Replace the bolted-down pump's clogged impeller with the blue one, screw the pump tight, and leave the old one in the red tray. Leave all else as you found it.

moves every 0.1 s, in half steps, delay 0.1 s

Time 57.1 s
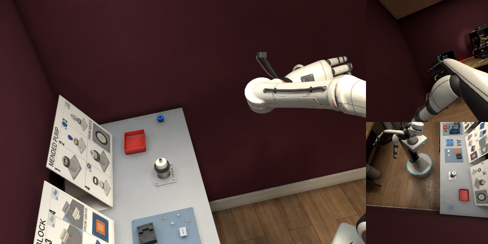C538 R587673522538544581591467475137t521485675i530648677m506649678r482650673l460647646e595624400

hold
R501504498
R501518498e500518500
R500534500e500536500
R500540500e500544500
R500534500e501540498
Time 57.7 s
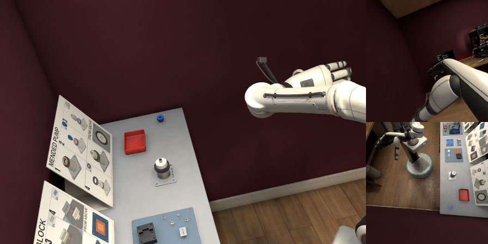C538 R587679522538544581591467475137t521485675i530648677m506649678r482650673l460647646e595630401

R501520498e501526498
hold
hold
hold
hold
hold
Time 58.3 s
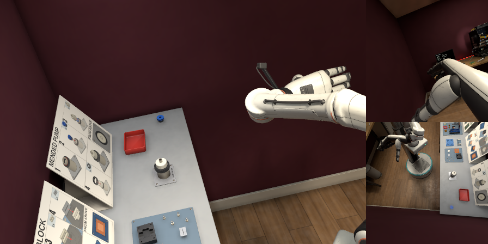C538 R587682522538544581591467475137t521485675i530648677m506649678r482650673l460647646e595634400

B502498500
B508493500
B517486500
R499502504 B527478500
B535472499
B541466499
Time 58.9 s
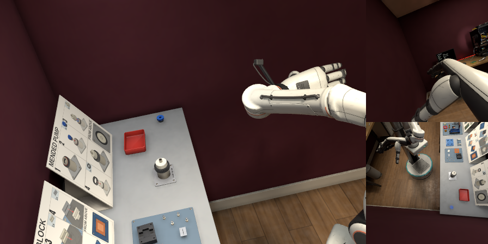C538 R585682530538544582591467476137t521485675i530648677m506649678r482650673l460647646e592634409

B545463499
B549460500
B551458499
B549459499
B547461499
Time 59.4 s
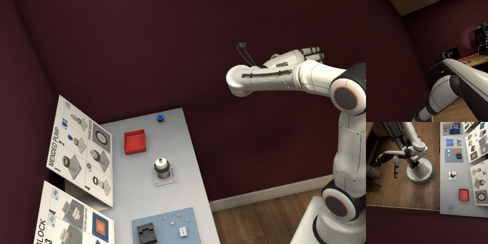C538 R575682562538544581591467475137t521484675i530648677m506649678r482650673l460647646e583634440

B544464500
B539468500
B532474500
B525480499
B516487499
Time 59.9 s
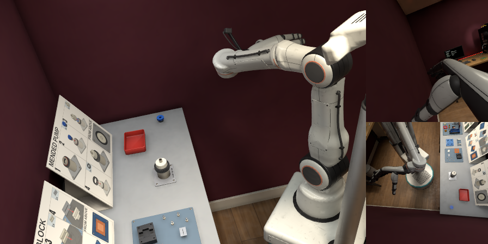C538 R567682590538544581591467475137t521484675i530648677m506649678r482650673l460647646e574634468

B507494500
hold
hold
hold
hold
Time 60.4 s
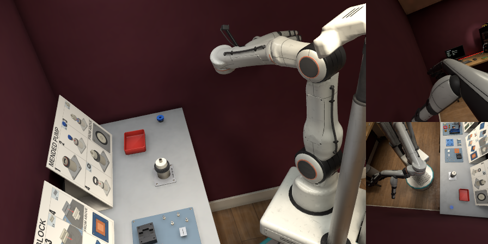C538 R566682595538544581591467475137t521484675i530648677m506649678r482650673l460647646e573634473

hold
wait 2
Ri501500500r500491501l500499501
Ri502500500m502500500r500454496l502475509
Ri503500500m503500500r502415462l507431500
Rr503427433l510414462
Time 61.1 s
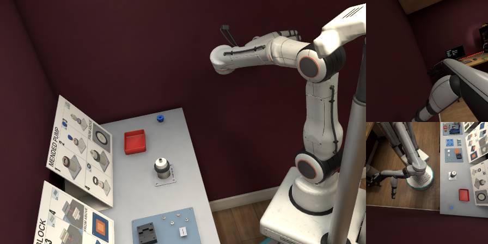C538 R566682595538544581591467475137t521485675i532648677m508649678r483593663l463611655e573634473

Rr503465432l506444435
Rr501493463l502483445
Rr501499488l501500479
Rr500500497l501500497
R490504490497500500500t500505501i501492501m500495500r500500498l501501496
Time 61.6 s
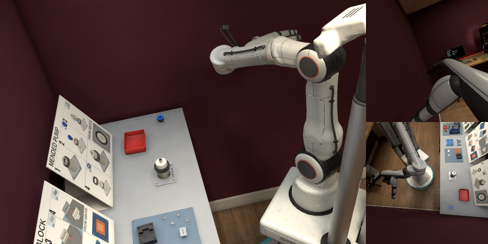C538 R566682595538544581591467475137t521484675i533648677m509649678r486557596l470554589e573634473

R464512472492498504500t500510501i501487501m500489500
R440518457487496508500t500512501i500487500m500488500r500500499
R425524447485496511500t500513500i500489500m500488500
R420526444482494512500t500512500i500488500m500488500
R418528442480494511500t500512500i500488500m500488500
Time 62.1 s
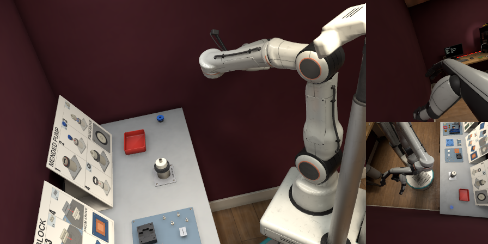C538 R549688583532555577594471481105t522503677i534628678m508631678r486557594l470556585e571634472

R418528442479494512500t500513500i500488500m500488500
R417530444478494511500t500511500i500495500m500488500
R417528444479492509500t500503500i500496500m501495500
R417528444479492509500t500503500m501496500
R418528442478492511500t500503500i500497500
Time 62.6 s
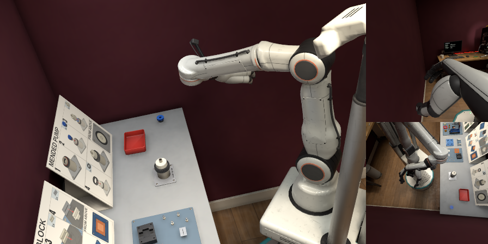C538 R526696567523571567597476491080t522515677i534616678m509617678r486557594l470556585e566634474

R418530442478492511500t499500500i500499500
R417530444479492509500t500502500i500498500m500498500
R417528444477490508500t500501500i500501500m499500500
R417528444477490508500t500501500
R417528444477490508500i500501500m500501500
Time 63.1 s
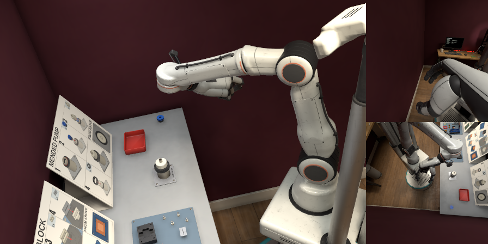C538 R503705551514584552598483502076t521518677i534615678m509615678r486557594l470556585e556636476

R417530444477490508500
R419528445478490507500
R419528445477490505500
R417530444475490507500
R419530445477490505500
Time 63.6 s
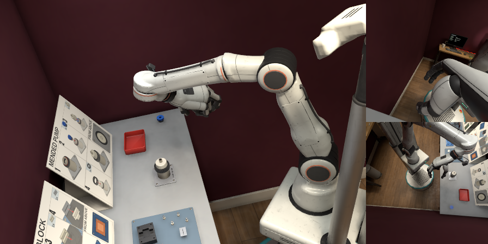C538 R480714534507593535599488512076t521518677i534615678m509615678r486557594l470556585e542641477

R419528445477488505500
R418528447477488505500
R416530446477488505500
R417530444477488505500
R419528445477488505500
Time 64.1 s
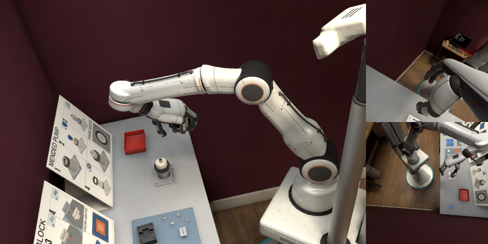C538 R459722520503599517597493522076t521518677i534615678m509615678r486557594l470556585e529648477

R422528450478490504500
R429526455480490503500
R447518468485492504500
R474506484
hold
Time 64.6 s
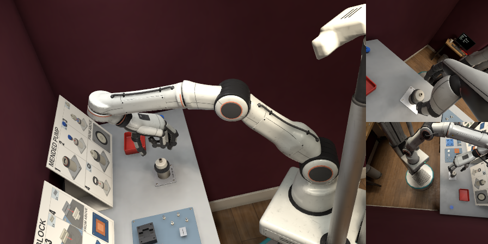C538 R441729507501600501595499530076t521518677i534615678m509615678r486557594l470556585e513661477

hold
R502496501
R506504499499506502500t500501500m500499500
R510520497499518502500t500506500i500497500m500497500r500500499l500500499
R512532496500528500500t500502500i500498500m500498500r500500501l500499500
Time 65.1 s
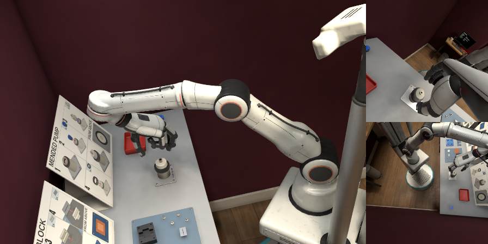C538 R441730506500600500596500527076t521518677i534615678m509615678r486557594l470556585e513662477

R512538496500532500500t500504500i500498500m500498500r500501500l500499500
R510538497499534502500t500499500i500499500r500500501
R508540499499534502500
R506542499498534499500t500499500i500499500l500501500
R504538501498532499500
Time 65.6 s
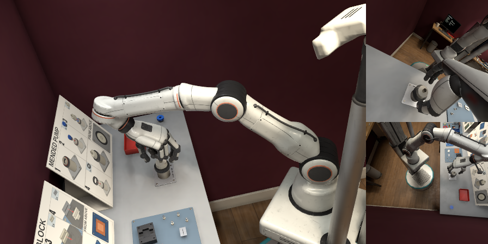C538 R443741505500600501600500496071t521521677i534613678m509612678r486557594l470555585e511665481

R504536501499530502500
R504530501499526502500l501500500
R504522501499534502500
R503510500499554502500
R502500501499558502500
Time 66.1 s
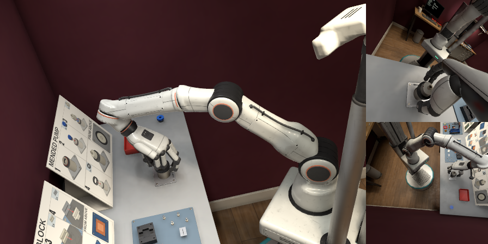C538 R443750505500600501593500464070t521521677i534612678m509612678r486557594l470556584e509668485

R503496502499532502500
hold
hold
R502496501
hold
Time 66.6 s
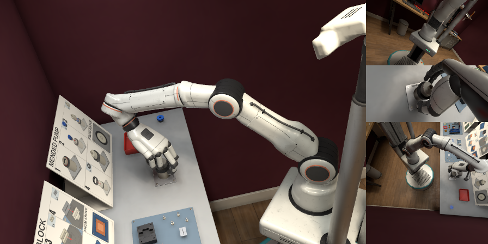C538 R443750505500600500584500445070t521521677i534612678m509612678r486557594l470556584e510668489

hold
R503498500
hold
R506496499
hold
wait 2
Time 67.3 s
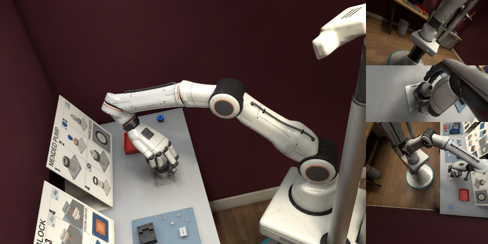C538 R444749505500600500584500446070t521521677i534612678m509612678r486557594l470556584e510668489

Rt500502500i500498500m500498500
R504498501t500505500i500495500m500495500
Ri500495500m500495500
Rt500504500i500495500m500495500
R502498501500498500500t500504500i500495500m500495500
Rt500504500i500495500m500495500
Rt500504500i500495500m500495500
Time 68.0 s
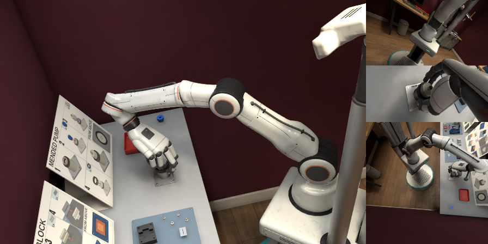C538 R444749505500600500584500446056t522527677i534604678m509604678r486557594l470556584e510668489

R503498500500492500500t500501500i500499500m500499500
R503500500500460500500t500511498i499495499m500495498r500501497l500500498
R502500501500426500500t501523495i499490497m500490496r500500496l500500496
R501498498500408500500t501530493i499486497m499486496r500500496l501501496
R501498498502400501500r500500496l501501496
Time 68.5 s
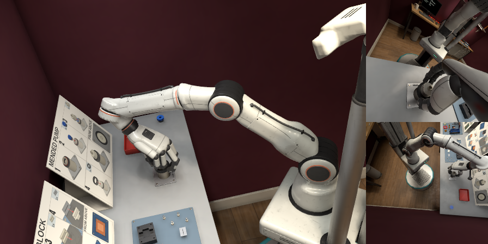C538 R444750505499600499598500481051t522530676i534602678m509602677r486557591l470556581e510666482

R503496500503396500500t501530493i498485497m500485496r500500496l501501497
R503496500503396500500r500501496l501501497
R501496498503398500500r500501496l500501497
R503496500503398500500
R503496500502398501500r499501496l500501497
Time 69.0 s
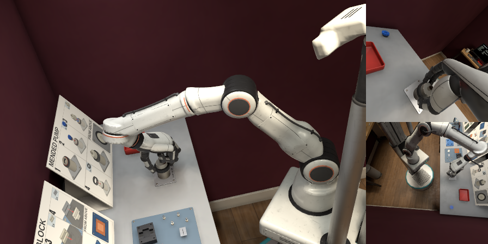C538 R444749505500600499578501563050t523530677i534601678m509602678r486558585l470558577e520655472

R503496500502396501500
R503496500502398501500t500530492r500501497l500501497
R503496500502400501500
R503496500500400503500r500502498
R506496499500400503500
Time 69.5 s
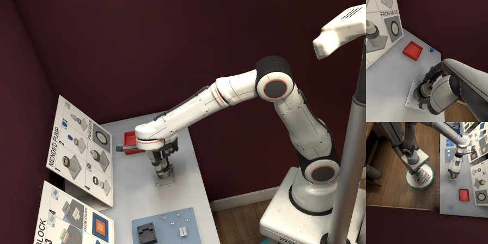C538 R443749505501600499493501600050t522530677i534601678m509602678r486559581l469559573e543640469

R506496499500414503500
R504496501500434503500
R504498501498444503500
R504498501498446503500
R504496501499456502500
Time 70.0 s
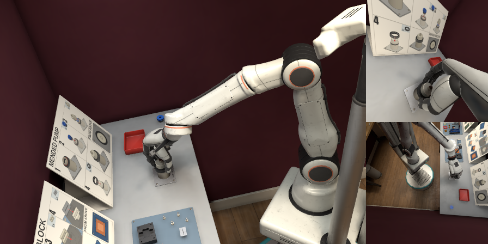C538 R444749505501600500424501564050t522530676i534601678m509602678r486560580l469559572e561635470

R504496501499466502500
R503498502499472502500
R503498502499472502500
R504498501497470500500
R503498502497470500500
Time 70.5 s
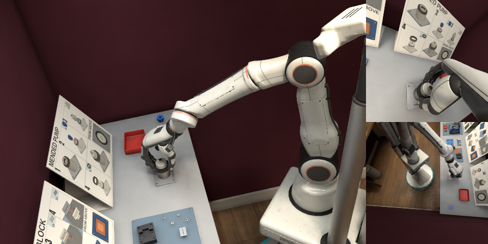C538 R444749505501600501407501537050t522530676i534601678m509602678r486560580l469559572e563635472

R503498502499470502500
R503498502499470502500
R503498502498470499500
R503498502498468499500
R503498502499468502500
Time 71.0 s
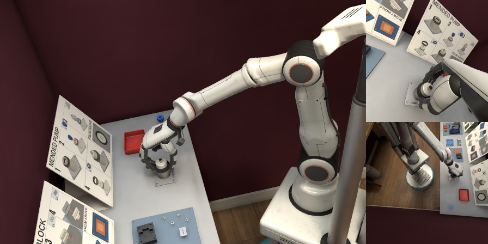C538 R444749505501600501400501509050t522530676i534601678m509602678r486560580l469559572e561635474

R503498502499468502500
R503496502497468500500
R503496502497458500500
R502498501498446499500
R503498502498440499500
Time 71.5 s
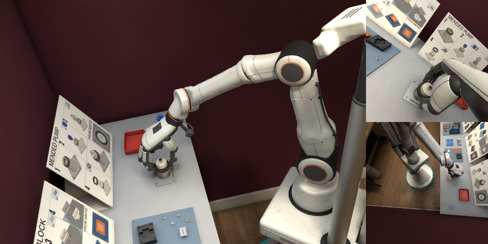C538 R444749505500600501404500473050t522530676i534601678m509602678r486560580l469559572e555637479

R503498502498430499500
R503498502498416499500
R502498504498406499500
R500498503498402499500
R500498503498418496500
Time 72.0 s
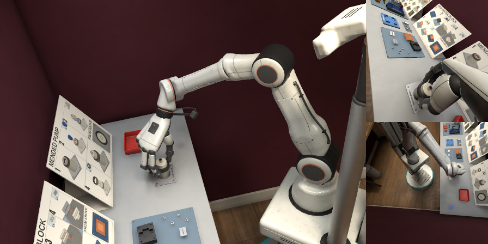C538 R444749505499600501449501414050t522530676i534601678m509602678r486560580l469559572e538646490

R502498501498458496500
R502498501
hold
hold
Rt500516497i499492499m500492498
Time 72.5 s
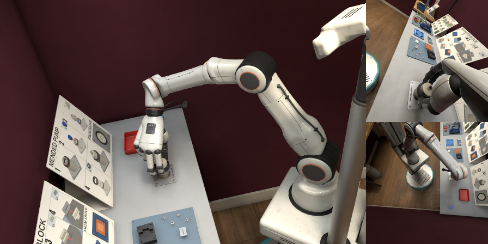C538 R444749505500600500475500403050t522530676i534601678m509602678r486560580l469559572e533649492

Rt500501500i500499500m500499500
Rt500499500i500501500m500501500
R502498501500504500500t500499500i500501500m500501500
R502498501500512500500t500499500i500502500m500502500
R503498500500526500500t500498500i500502500m500502500
R504498498502556501500t500493500i499507500m500507500r500498503l500499502
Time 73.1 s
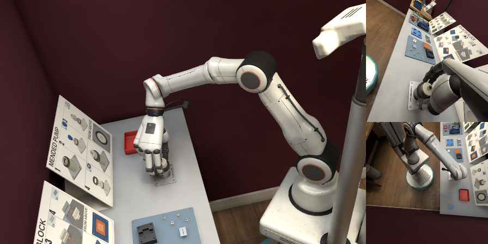C538 R444749505500600500469500405056t522527677i534604678m509605678r486560580l469559572e533649492

R504496498502586501500t499494500m500506500r500498509l501497508
R504494498500596503500t499497500r500498508l500499506
R504496498500592503500i500501500l500499503
R501498498500578503500r500500503l500500502
R501496498502562504500r500500503
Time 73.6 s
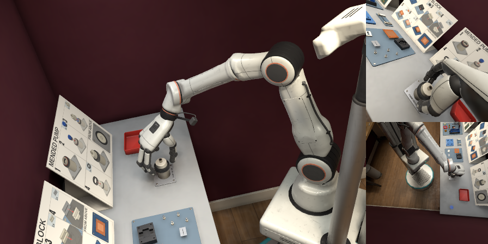C538 R444749505502600499408501460068t521522677i533611678m509611678r486557589l469557579e553638480

R501496498503554502500r500500503l501500502
R504498498503552502500r500500503l501500502
R501498498502544501500r500500503l500500502
R501498498502534501500l500500502
R501498498502530501500l500499502
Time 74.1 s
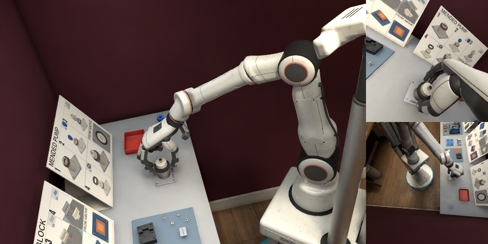C538 R444749505501600499400501503068t521522677i533611678m509611678r486557594l469557583e560635474

R503498500502528501500
R503498500503528500500l501499501
R501498498503530500500
R500498500500530500500
R500498500500528500500
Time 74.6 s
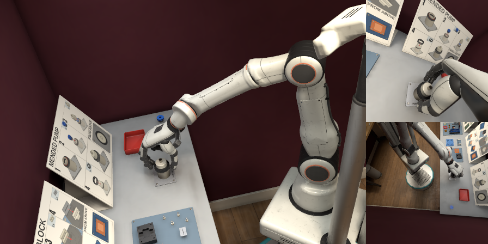C538 R444749505500600499405501531068t521522677i533611678m509611678r486557594l470555584e563635472

R503498500501528498500
R501498498503530500500
R502498501502530501500
R502498501500530500500
R502500501500530500500
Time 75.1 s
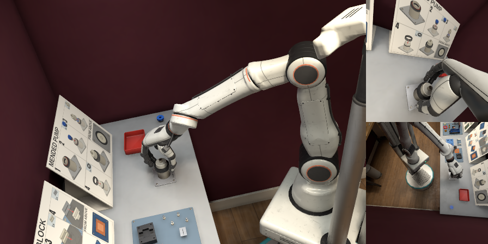C538 R444749505500600499417501556068t521522677i533611678m509611678r486557594l470555584e562635471

R500500500501540498500
R500498500501556498500
R500498500500568500500
R500500500500578500500
R502500501501588498500
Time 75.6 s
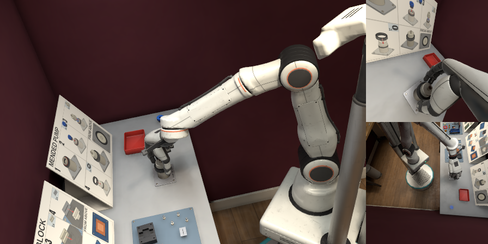C538 R444749505499600499452501587068t521522677i533611678m509611678r486557594l470555584e557636470

R500500500501594498500
R501502498500598497500
R503502500498600496500
R503502500498602496500
R503504500497600498500
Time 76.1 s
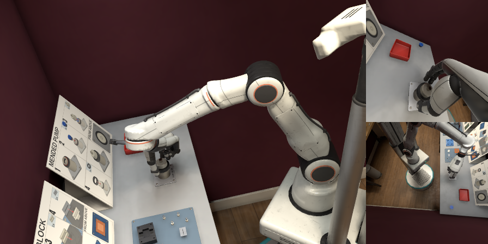C538 R443748505499600500539500592068t521522677i533611678m509611678r486557594l470555584e534644469

R503504500497600498500
R504502501497600498500
R504502501496602499500
R504504498496600499500
R504502498496600499500
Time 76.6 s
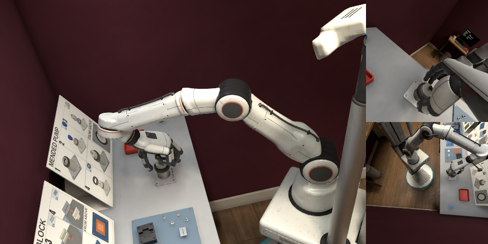C538 R444749506499600501598500521068t521522677i533611678m509611678r486557594l470555584e514661476

R503502500496598502500
R504500501496594502500
R503498500494574501500
R501496498494538501500
hold
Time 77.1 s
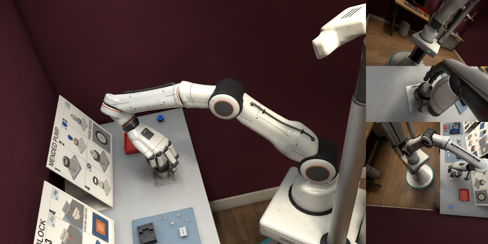C538 R444749506501600501583500444068t521522677i533611678m509611678r486557594l470555584e510668488

hold
hold
R502500501499498502500t500505500i500495500m500494500
hold
R503498500499498502500t500505500i500495500m500494500
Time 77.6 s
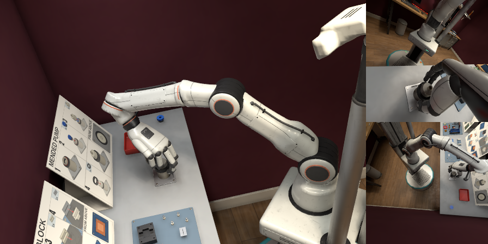C538 R444749505500600500583500444062t521525677i533608678m509608678r486557594l470555584e511668489

Rt500504500i500494500m500494500
Rt500504500i500494500m500494500
R503500502500492500500t500499500i500494500m500499500
R502500501500460500500t500506499i500497499m500496498r500500499
R502500501502426501500t501518497i499493498m500491497r500500496l500501497
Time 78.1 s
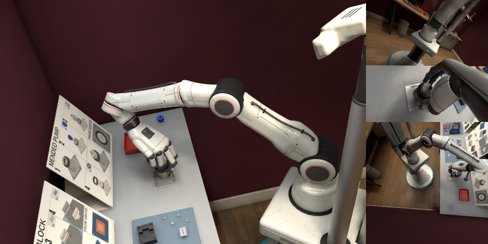C538 R444749505500600499590500456053t521528677i534601678m509602678r486557594l470555584e510668487

R500498500502406501500t502528494i499488497m500486496l501500496
R500496500503400500500t502530493i498486497m500485495r500500496l501501496
R500496500503396500500t502530493i498485497m500484495r499500496l501501496
R501496498503396500500r499500496
R501496498503398500500r500501496l500501497
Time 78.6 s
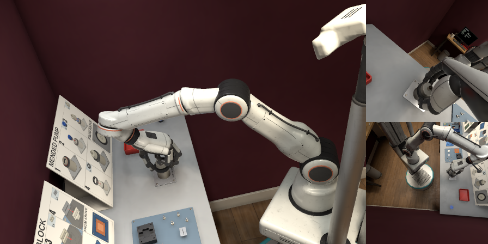C538 R444749505499600499593501536050t522530677i534601678m509602678r486557588l470557579e513661477

R501496498503396500500r500501496l500501497
R501496498502396501500
R501496498502398501500r500501496l500501497
R501496498502396501500
R501496498502398501500
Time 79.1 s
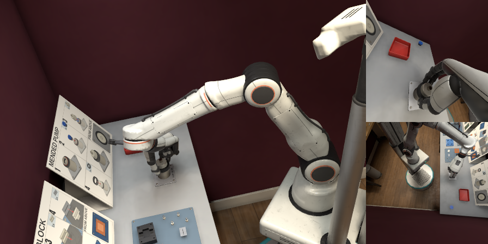C538 R443749505501600499514501599050t522530677i534601678m509601678r486559581l469559574e538642469

R503496500500400503500t502530492r499502498l500501499
R504496498500400503500
R504496498500412503500
R504496498500430503500
R504496498499438502500
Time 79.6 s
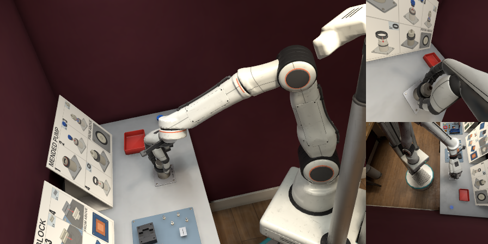C538 R444749505502600500440501580050t522530676i534601678m509602678r486560580l469560573e556636470

R504496498499446502500
R503496500499456502500
R503496500499466502500
R503496500499470502500
R503496500499470502500
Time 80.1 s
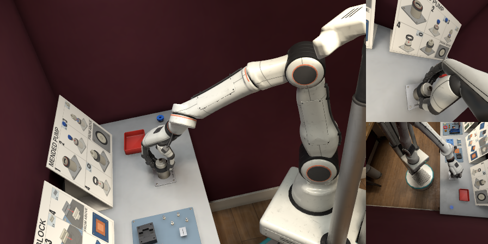C538 R444749505502600501412501547050t522531676i534601678m509602678r486560580l469560573e562635471

R503496500499470502500
R503498500499470502500
R503498500497470500500
R503496500497470500500
R503498500500470500500
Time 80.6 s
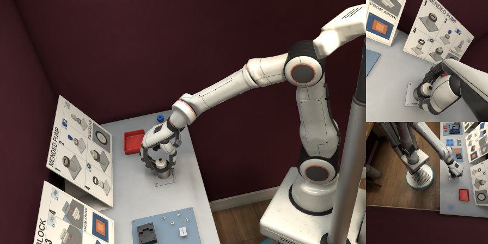C538 R444749505501600501402501520050t522530676i534601678m509602678r486560580l469560573e562635472

R503498500500468500500
R503496500500468500500
R503496500497468500500
R503498500497466500500
R504496501500456500500
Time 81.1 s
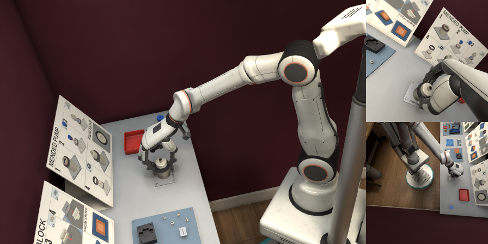C538 R444749505500600500401501487050t521530676i534601678m509602678r486560580l469560573e559636476

R503496500500444500500
R504498501498440499500
R504498501498428499500
R504498501500412500500
R504496501498404499500
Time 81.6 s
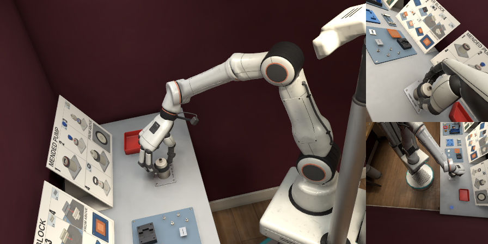C538 R444749505500600502423501436050t521530676i534601678m509602678r486560580l469560572e550639482

R503498502500402497500
R502498501498426496500
R502498501498466496500
hold
hold
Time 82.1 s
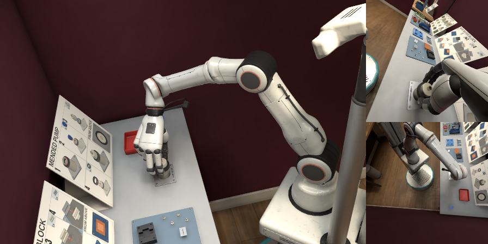C538 R444749505499600500474500403050t522530676i534601678m509602678r486560580l469560572e534649492

Rt501521496i499489498m500489497
Rt500506499i500497499m500497499
Rt500499500i500501500m500501500
R504498501500504500500t500499500i500501500m500501500
R504498501500512500500t500499500i500502500m500502500
R503498500500526500500t500498500i500502500m500502500
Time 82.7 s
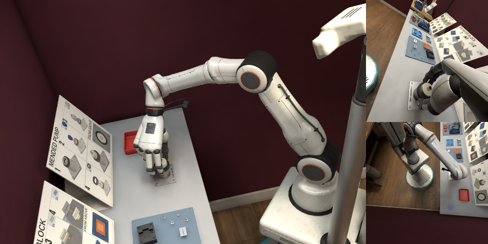C538 R444749505500600500471500404054t521528677i534603678m509604678r486560580l469560572e533649492

R503498500502556501500t500494500i499507500m500506500r500499502l500499502
R503496500502584501500t500493500i499507500m500507500r500499505l501497504
R504494498500594503500t500496500i500505500m500504500r500499505l501497508
R501496498500592503500t500499500r500498509l501499505
R501498498502578504500t500501500l500500504
